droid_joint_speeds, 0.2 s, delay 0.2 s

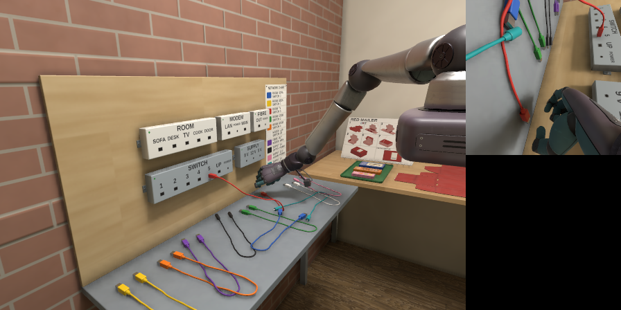R joints 46 93 26 62 -99 -30 -31, 677 -217 863, 68 -29 -67, 39 92 0, 17, tips 17 25 106, 17 69 108, 6 44 74, -10 40 66, -22 39 60. Torso joints 909. Base. Camera 79 723 1278, 61 -76 -24, -79 -62 -4

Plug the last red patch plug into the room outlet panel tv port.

[-0.04, 0.12, -0.03, -0.14, -0.01, -0.04, 0.02, 0.82, 0.000, 0.000, 0.000, 0.000, 0.000, 0.000, 0.000, 0.000, 0.000, 0.000, 0.000, 0.000, 0.000, 0.000, 0.000, 0.000, 0.000, 0.000, 0.00]
